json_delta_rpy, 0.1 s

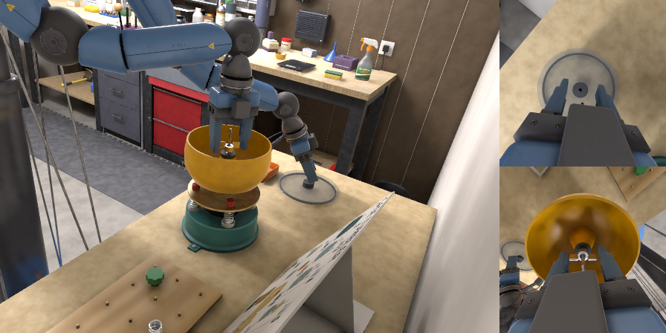R 517 176 225, 0 0 -100, -54 -84 0, 58. L 614 502 56, 44 23 -87, 47 -88 0, 54. Camera 904 -464 572, -40 79 -47, 85 51 12

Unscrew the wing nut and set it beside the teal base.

{"right": {"rotation": {"roll": 0.0, "pitch": 0.0, "yaw": -11.9}}}
